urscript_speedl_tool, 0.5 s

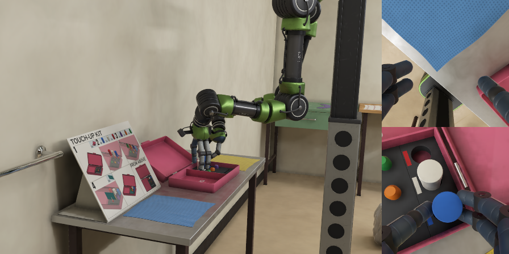R 78 503 2091, -47 81 -35, -74 -15 65, 24, tips 0 -21 145, 12 21 146, -12 20 146. L 38 410 1621, 0 100 0, -34 0 94, 76, tips 0 47 146, 12 -46 147, -12 -46 147. Base. Camera 1418, 0 17 99, 100 -2 0

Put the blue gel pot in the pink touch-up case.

speedl(in_tool([-0.013, -0.003, 0.020, 0.00, 0.00, 0.00]), a=5) # right
rq_move(236) # right
set_thumb([0.000, 0.000, 0.000]) # right
set_index([0.000, 0.000, 0.000]) # right
set_middle([0.000, 0.000, 0.000]) # right
speedl(in_tool([0.000, 0.000, 0.000, 0.00, 0.00, 0.00]), a=5) # left
rq_move(100) # left
set_thumb([0.000, 0.000, 0.000]) # left
set_index([0.000, 0.000, 0.000]) # left
set_middle([0.000, 0.000, 0.000]) # left
set_base([0.000, 0.000, 0.000])
